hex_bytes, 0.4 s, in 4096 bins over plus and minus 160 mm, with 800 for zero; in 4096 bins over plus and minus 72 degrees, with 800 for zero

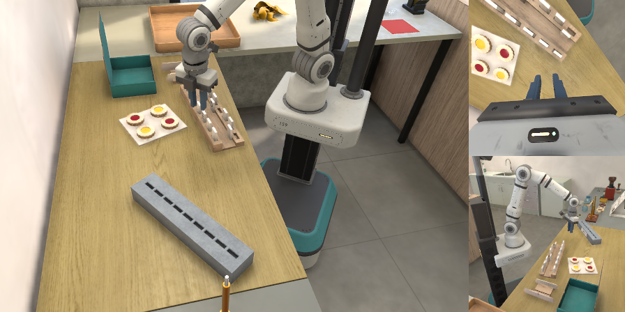R -80 637 911, 3 100 6, 89 0 -45, 23. Base. Camera 1612, 3 68 73, 100 -4 0

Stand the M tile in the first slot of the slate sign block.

8E19439EF81A7B73BDC9A800800800
